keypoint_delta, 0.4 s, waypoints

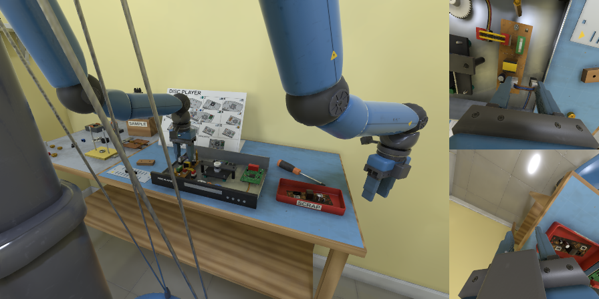R 439 364 481, 0 100 0, -95 0 -32, 46. L -163 395 757, 0 100 0, -94 0 33, 50. Base. Camera 436, 0 43 90, 100 -1 0

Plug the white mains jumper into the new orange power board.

R500499500500501500500501500 L500516500509500497491500503 B500500500
